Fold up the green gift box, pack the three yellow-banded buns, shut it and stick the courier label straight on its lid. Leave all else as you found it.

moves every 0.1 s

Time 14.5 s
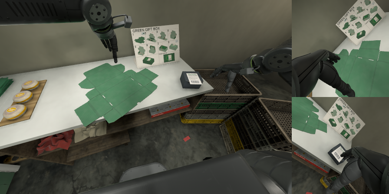C551 R585576333500600500482500598081t513490603i518589604m503590605r489590602l476588586e627558250 L469552352500600500519500402081t513510603i518411604m503410605r489410602l476412586e417505278 E488550

R499499499 L499499499
E509504
E528512
E545519
L499500498 E547520
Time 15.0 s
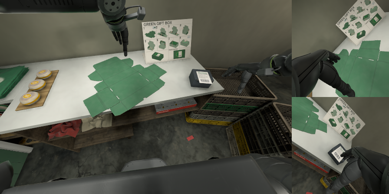C553 R594575325500600500490500600081t513490603i518589604m503590605r489590602l476588586e628558239 L480551355500600500510500400081t513510603i518411604m503410605r489410602l476412586e421504285 E494552

hold
hold
hold
hold
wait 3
R499498499 L499498499
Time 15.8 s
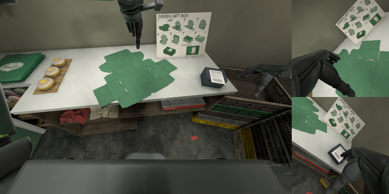C555 R604574315500600500502500600081t513490603i518589604m503590605r489590602l476588586e628557225 L494550357500600500499500400081t513510603i518411604m503410605r489410602l476412586e428503294 E500555

R499492499e500493500 L499493499e501494501
R499484499e500484500 L499484499e501485501
R499474499e500476501 L499474499e501476500
R499467498e500472502 L499467498e501472500
R499465498e500470502 L499465498e501471500
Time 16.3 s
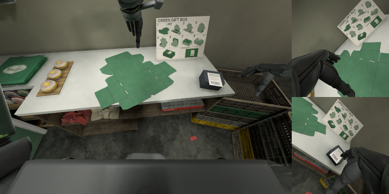C555 R604573315500600500502500600081t513490603i518589604m503590605r489590602l476588586e628558226 L494549357500600500499500400081t513510603i518411604m503410605r489410602l476412586e428504294 E500555

R499466499e500470502 L499467499e501471500
R499469499e500470501 L499470499e501472500
R499473499e500472500 L499473499e501473501
R499478499e500473498 L499478499e500474502
hold
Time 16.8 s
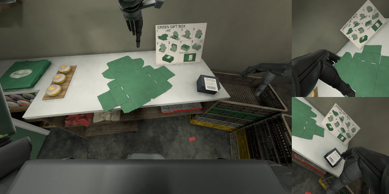C555 R604573315500600500502500600081t513490603i518589604m503590605r489590602l476588586e628557226 L494549357500600500499500400081t513510603i518411604m503410605r489410602l476412586e428504294 E500555

hold
hold
hold
hold
B505501505
B515502518
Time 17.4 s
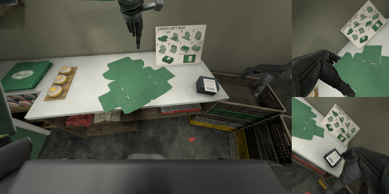C555 R604574315500600500502500600081t513490603i518589604m503590605r489590602l476588586e628557226 L494550357500600500499500400081t513510603i518411604m503410605r489410602l476412586e427503295 E500555

B527504533
B532506539
B529505534
B518503521
hold
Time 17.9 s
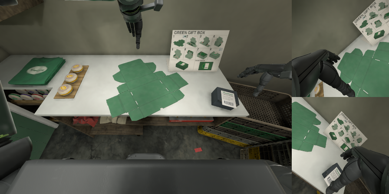C556 R604574314500600499501501600081t513490603i518589604m503590605r489590602l476588586e629556224 L494551357500600499499499400081t513510603i518411604m503410605r489410602l476412586e428503292 E500555

hold
hold
hold
hold
hold
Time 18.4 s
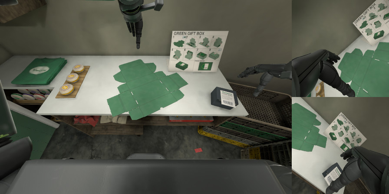C555 R604574315500600500501500600081t513490603i518589604m503590605r489590602l476588586e628557226 L494550358500600500499500400081t513510603i518411604m503410605r489410602l476412586e428504295 E500555

hold
hold
hold
hold
hold
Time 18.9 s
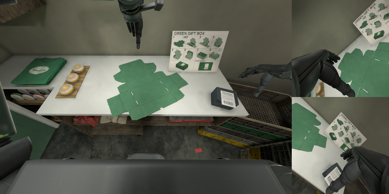C555 R604574315500600500502500600081t513490603i518589604m503590605r489590602l476588586e628557226 L494550357500600500499500400081t513510603i518411604m503410605r489410602l476412586e428503295 E500555

Lt501500500
Lt517490502i501494498m500497500r500499500
Lt542465496i502486493m500488497r499493497l499498499
Lt549440481i504473482m500476492r498487494l496495497
Lt528425465i504476482m500469485r497476486l493490492
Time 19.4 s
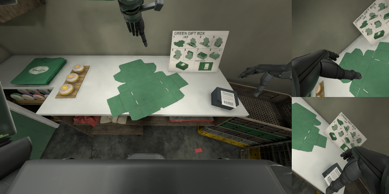C555 R604574315500600500502500600081t513490603i518589604m503590605r489590602l476588586e628557225 L494550357500600500499500400070t554480600i520397598m503398603r489403599l475410585e428503294 E500555

Lt495434463m500477487r497479487l492489490
Lt481459476r498484487l494490489
Li500496495m500493493
Lt492494497r499496495
Rt501500500 Lt496498499i500496496
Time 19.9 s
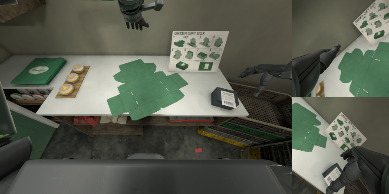C555 R604574315500600500502500600081t513490603i518589604m503590605r489590602l476588586e628557225 L494550357500600500499500400024t549414563i522384587m503372586r486380583l467399575e428503294 E500555

Rt517510502i501506498m500503500r500501500
Rt542535496i502514493m500511497r499507497l499502499
Rt549560481i504527482m500523492r498513494l496506495
Rt528575465i504524482m500531485r497525486l493511491 Li500500499
Rt495566463m500524487r497521487l492512489
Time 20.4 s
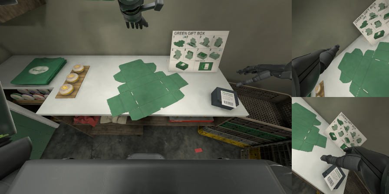C555 R604574315500600500502500600055t567545587i521612590m503613598r488605596l473592583e628557225 L494550357500600500499500400025t547413563i522381583m503371585r485379582l467399574e428503294 E500555

Rt481541476m500513491r498516487
Ri500504495m501506494 Li500501500
Rm501504496r499504495 Li501497496
Rt496502499i500504496m500503497l499502497
Rl499500500 L500502498500501500500
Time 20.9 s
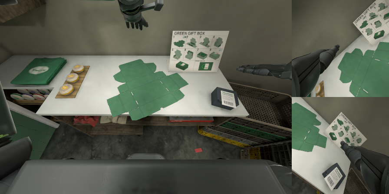C555 R604574315500600500502500600024t548586563i522617586m504629586r485621582l467601574e628557225 L494550357500600500499500400024t547413563i522383585m503371585r485379582l467398574e428503294 E500555

L502507496498504500500i500497496
Rl499502497 L505515494496508499500e495515510
Ri500500499 L508523491494512498500e491525516
Rt500501500l500502497 L510531489492516497500e487536520
L510537486491520496500e485545522
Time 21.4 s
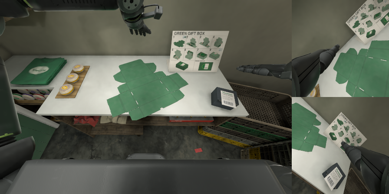C555 R604574315500600500502500600024t546587563i522618584m503629586r485621582l467601574e628557226 L496556355500600495490495401024t547413563i522382585m503371585r485379582l467398573e425510298 E500555

Ri500499500 L510542483490523495500e481555522
Ri501503496 L508544481490525493500e479564521
Rt498501500 L505546481491526491500l500499498e476573517
Rt501500500 L499546481493526489500l500500499e473580510
Ri500503496 L491546482495525487500e471586502
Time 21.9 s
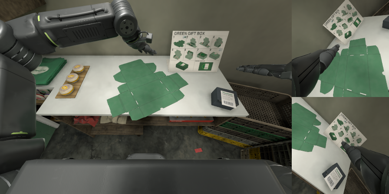C555 R604574315500600500502500600023t546588563i522618585m503629586r485621582l467601574e628557225 L500574348505598481454485412024t547413563i522382585m503371585r485379582l467399574e417534306 E500555

L483546484498523487500l500500499e470588492
L474546487501520487500t500499500l500500499e468587481
L466547489504517489500e469582472
L458548489506513491500l499497497e469578462
L451549489508510494500e470570455
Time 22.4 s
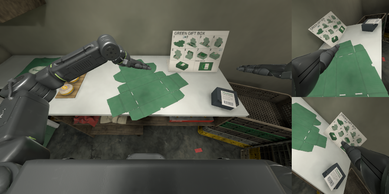C556 R604574315500600500502500600024t547587563i522618585m503629586r485621582l467601574e628557225 L491592343515597479430495428024t547413563i522382584m503371585r485379582l467400576e405567299 E500555

L446549488509508497500e471561449
L442547487510506501500l500500499e473550446
L441545485509505504500l500500499e475540446
L443541483509504507500l500499498e478530448
L446536483508504509500i500501500e481522452
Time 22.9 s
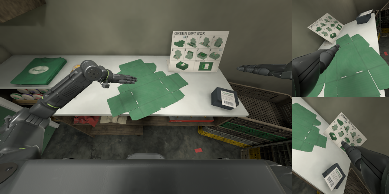C555 R604574315500600500502500600024t547587563i522618585m503629586r485621582l467601574e628557225 L469610339514599491424505435024t546413563i522382584m503371585r485379582l467398572e393587279 E500555

L451530483507504510500e484515458
L458525484506504509500i500497496e487510464
L466520486505503509500e489506471
L474514489503502507500e492504479
L483509492502502505500e495502487
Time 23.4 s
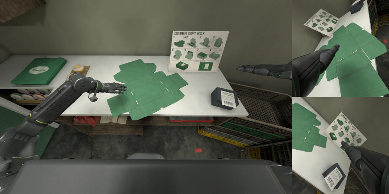C555 R604574315500600500502500600024t547587563i522618585m503629586r485621582l467601574e628557226 L454620334503600499421502439024t546413563i522382585m503371585r485379582l467397571e388592264 E500555

hold
Li500501500
hold
Li501497496
hold
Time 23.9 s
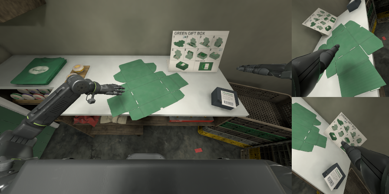C555 R604574315500600500502500600024t547587563i522618585m503629586r485621582l467601574e628557226 L451621333500600500420500440023t546413563i522384587m503371585r485379582l467397571e387592263 E500555

L499499499
hold
R501500499
R505502499500501501500 Li500501500
R511504499
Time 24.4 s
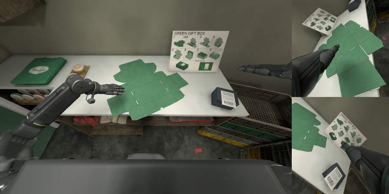C555 R605574315499600500502500600024t547587563i522618585m503629586r485621582l467601574e628557225 L451621333500600500420500440023t546413563i522383586m503371585r485379582l467397571e387592263 E500555

R518508499500502502500e498513496 Li500497496
R524513500500503503500e497519496
R528519501501503505500e496524494
R530527502500503506500e495529496
R530534503500501508500e493535499
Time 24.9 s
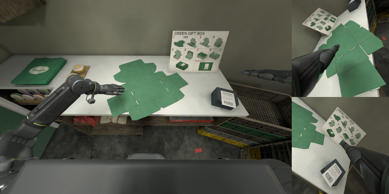C555 R615581315493600500505500600024t547587563i522618585m503629586r485621582l467601574e627564223 L451621333500600500420500440024t546413563i522382584m503371585r485379582l467397571e387591263 E500555

R526542507500500509500e491540504 Li500501500
R519551512500497510500e488546511
R508558519500494511500e485549519 Li500497496
R494563527501491511500e482551528
R478564536501487510500e479549538
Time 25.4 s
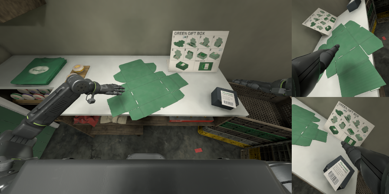C555 R620603322479598499499501600024t547587563i522618585m503629586r485621582l467601574e623581228 L450621333500600500420500440024t546413563i522382585m503371585r485379582l467397571e387592263 E500555

R462562545502482509500e476546548
R446556552503478507500e473540557
R434548558504475504500e471532564 Li500501500
R425537561505473501500e469522568
R420525560506471497500e468512570 Li501497496
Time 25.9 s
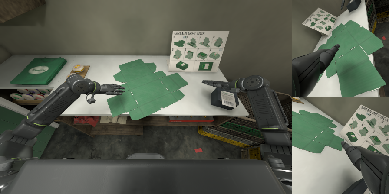C555 R601622341472596493472498596024t547587563i522618585m503629586r485621582l467601574e613596250 L451621333500600500420500440023t546413563i522384587m503371585r485379582l467397571e387591262 E500555

R419514557507470494500e468502569 Li501496495
R422505553508471491500e470493566
R429497547509473490500e471487561
R438492541509475489500e474483554
R449489534509478488500e476481546
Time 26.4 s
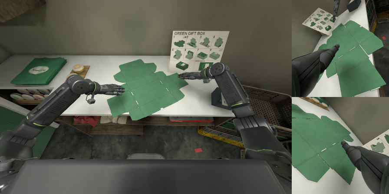C556 R572626362485599493437496578024t547587563i522618585m503629586r485621582l467601574e602594275 L451622332500600500420500440024t546413563i522382585m503371585r485379582l467397571e387591262 E500555

R459488528508482488500e480481538
R469489522507486490500e484482530
R478490515505490492500
R487493509503493495500
hold
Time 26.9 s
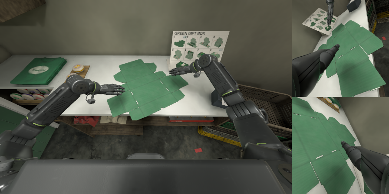C556 R560622371500600499422500563024t547587563i522618585m503629586r485621582l467601574e596588287 L451621332500600500420500440024t546413563i522382585m503371585r485379582l467397571e387591262 E500555

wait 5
R500499498
hold
hold
R501499498
hold
hold
R500499499
L500500499
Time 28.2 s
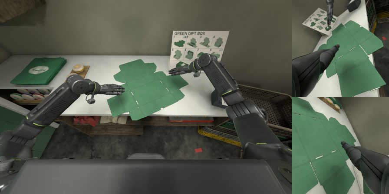C556 R560622371500600500422500562024t547587563i522618585m503629586r485621582l467601574e596588287 L451621332500600500420500440024t546413563i522382585m503371585r485379582l467397571e387591262 E500555

R502514497 L502515499
R505535495500501500500 L505536499
R507551494 L506551499500501500500
R506556495 L506556499
R504549496501501500500 L503549499
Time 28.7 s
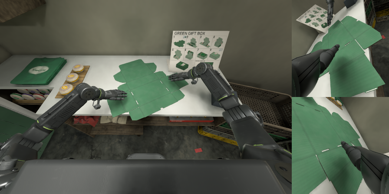C556 R562636370500600499422500563024t547587563i522618585m503629586r485621582l467601574e594592285 L452637333500600499420500440024t547413563i522382585m503371585r485379582l467397571e389596260 E500555

R501539498 L502538498
R501530498 L500530498
R500525498 L500525498
R500518498 L500518499
L500511499
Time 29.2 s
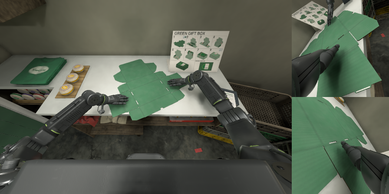C555 R562647370500600500423499564025t547587563i522618584m503630584r485621582l467601574e591596284 L452647333501600500420500440024t547413563i522381584m503370584r485379582l467397571e392600258 E500555

R500505499
Ri500502497 Li500498497m501502502
R500503500i501502497m501498502 Li501498497m501503503
Ri501502497 Lm501503504
Ri501502497m501497503 Li501498497m501503503
R500504500i501502496 L501504499i501499497m501503504r500501501
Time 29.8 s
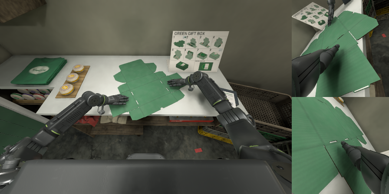C555 R562648370499600501423498564026t547587563i522620583m504631583r485622582l467602574e591597284 L452648333502600501420502440025t547413563i522380583m503369583r485378581l467397571e392601258 E500555

R499506499i500501496m500496504 L501506499i501499496m501504505r500500501
R497507488i500501496m500497504 L495507496m501503504
R493506471i500499498m500497504 L486506492i500501498m501505506
R490505456i500500499m501495507l500499500 L479505488i500500499
R487503446m504493509r502499502e530507461 L473503484m501506508
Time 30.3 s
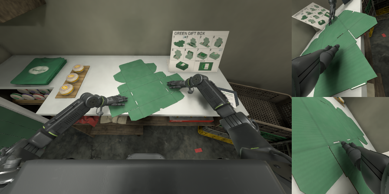C556 R561649364499600502423498564028t547587563i522621578m501634579r484624579l467601574e594599278 L449649331502600502420502441027t547413563i523379578m504366579r485376579l467397571e390599256 E500555

R485503442i500500502m504494508 L471503483i500500501m500509511
R484503442i500499502m504492509r502497504l499503496 L471503482i500501502r500504504
R484503444i500499502m505492509r502498502 L472503483m499511512
R485503446i500498502m505491510 L473503484m499511513
R485504449i500498502m505489512r502498503 L474504484i499501502m499511512
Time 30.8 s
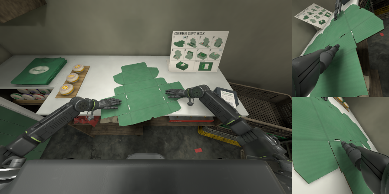C555 R555649344499600503424497564027t547587563i523622579m502632581r485623581l467601575e605600263 L439649326502600502420503441027t547413563i523379579m505367581r485377580l467397571e383592250 E500555

R485504450i500498503m505489512r501497503 L475504484m498511512
R485504451m505488512 L475504484r500503503
R485504452m505488513r500497503 L475504484i500501502m498512513
R485504452i500499501m505490511 L476504484m497513514r500503504
R485504452i500498503m505490511r500497503 L476504484i500501501m497514514r500503504
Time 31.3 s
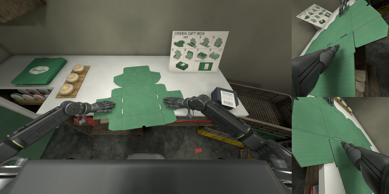C555 R549649326498600503424497564027t547587563i523621580m503632582r486622582l467601574e611599251 L430649321502600502419503441027t547413563i522379580m505368581r485377580l467397571e378584245 E500555

R484504452m505488512r499498503 L476504484i500502502
R484504453m505487513 L476504483i500502503m497515515r500504505
R488504462i499498503 L480504486m496515515
Rm504487513r498497503 Lm496515515
R497504487m504486514r498496504 L492504495i501502502m496516515
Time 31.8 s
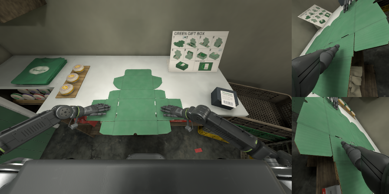C555 R543649311498600503423496564027t547587563i523621581m504631583r486622582l467602574e613597243 L423649316502600503419503441027t547413563i522379581m505368582r485377581l467397571e374576242 E500555

Li501501501m496517516r500503504
Ri499495505m503485514r499498502
R500505497i500498502m503485514l500499500 Li500502503m496517516r500503503
Ri500496503m503484515 Lr500504504
R502494503497499498500i501499500 L502495492497500503500i500502502m496518516r500504504
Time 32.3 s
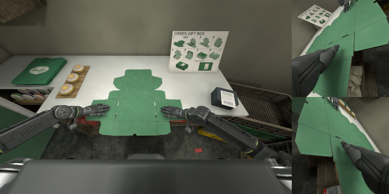C555 R542649310497600503423496564025t547587563i522620582m504630584r485621582l467600576e614597243 L422649316502600503419503441026t547413563i523379581m504369583r485379582l467397571e374575242 E500555

R505480512498498499500l500503496 L510483484497503503500m496518517
R509474529500496501500i500499501m503484514r499499500 L525478476497507502500i500502502m497518516r500502502
R513477546502494503500i500501499m500488510r500501498 L542481472497512502500i500498497m499515512r501499498
R515484558504493506500m498499501 L555487469498516501500m500510507r500496496
R516490565505493508500i500502499m497509493r501502499 L560491469499519501500i500497496m500504502r500496495
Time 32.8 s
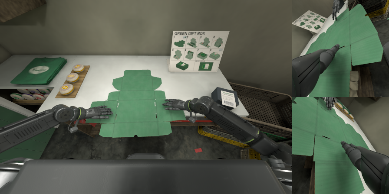C555 R546642322495600503420494559017t547587563i523619582m507614599r485621582l467601575e614595250 L433643307500600500413500450015t546413563i522383585m500388600r486383588l467397571e373570242 E500555

R516494568506492509500i500501499m497511491 L554497468500521500500m503491493
R515496569507492510500m498509492l499502497 L544504466500522500500i500497497m504486490r500497497
R514501568508492511500t499500500i500501499m499507493r500500499 L529506472500518500500
R512507568508492512500i500501499r500501498 L516505482499512499500m502492492
R511517566508491513500i500502497r500500499 L507502491i500498498m501495494r500498497
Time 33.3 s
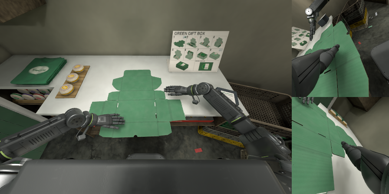C555 R552641349480598510416478549025t546587563i523621582m504628587r485622581l467601574e605599266 L449644296500600500404500473022t547413563i522380582m503375590r485379584l467397571e376579242 E500555

R509525563508491514500i500501498 Li500498497m500496495r500498497
R505524547507493512500r500499501
R501516527i500501499 L500500499500500500500i500500499
R499508510503498503500i500502498 Li500501501
Ri500501498
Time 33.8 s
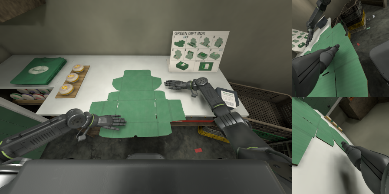C556 R554648366466593515416463539025t546587563i522620583m504629586r485621582l467601574e589600281 L450644295500600500403500475025t546413563i522379580m504372586r486380584l467397571e376580241 E500555

R500501499i500502498
hold
Ri500501498
Ri500501498 L502504495500499500500
L504510490500498500500
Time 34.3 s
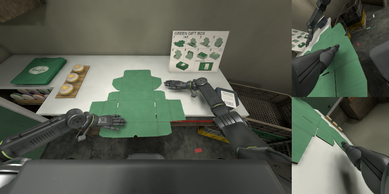C556 R554649367466593515416463539025t546587563i522620583m504629586r485621582l467602574e589600282 L450644295500600500403500475024t546413563i522380581m504372586r486380584l467397571e376580241 E500555

Ri500501499l500499500 L504514488500497500500
Ri500502498 L503515491
Ri500501498 L502515495
Ri500502498l499503496 L501515498m500501501
L500512498m501501502r500499498
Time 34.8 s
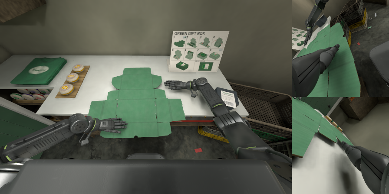C555 R554649367466593515416463539025t546587563i522620583m504629586r485621582l467599576e589600282 L451650292501600500404501472025t546413563i522380581m503371585r485379583l467397571e377582239 E500555

Ri500501498 L500508499r500499498
R491500500500499501500i501501498
R478502501500498502500 Lm500501500r500499498
R467503502500497504500i500501499l500502497 Lm500500499r499499497
R461504503500497504500i500502498 Lm500500499r499499497
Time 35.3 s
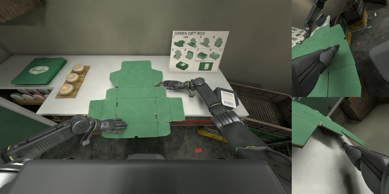C555 R549649367464592515416461537025t546587563i523620583m504629586r485621582l467601574e586601283 L451652292501600500404501472024t546413563i522380581m504372586r485379583l467397571e377583239 E500555

R459504503500497505500i500501498 Lr500499497
R458504503501496505500i500502498 L500500499r500499497
R458504503501496505500i500500499 Lr499499497
R458504503500496505500 Lm500500501r499499496
R458503503500497505500i500499501 Lr499499495
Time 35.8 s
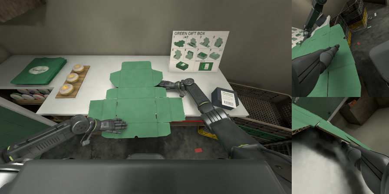C555 R532651369457589513417455533025t546587563i522621581m504629586r485621582l467601574e576602288 L451652292501600500404501472025t546413563i522380581m504371585r485377581l467397571e378583239 E500555

R459503503500497505500 Lm500500501
R468503502 Lr500500499
R480501501500498502500 Lr500501502
Lr501501504
Lm499502502
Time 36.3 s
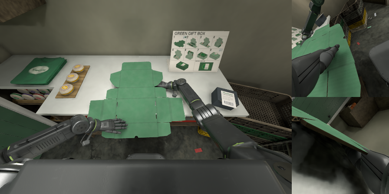C556 R521652370453587511418452531025t546587563i522620581m504629586r485621582l467601574e567601292 L451652292501600500404501473025t546413563i522380581m504370585r485378579l467397571e378583239 E500555

hold
hold
L500491500m499501501
Rl500499500 L500481500r500501501
L501472502
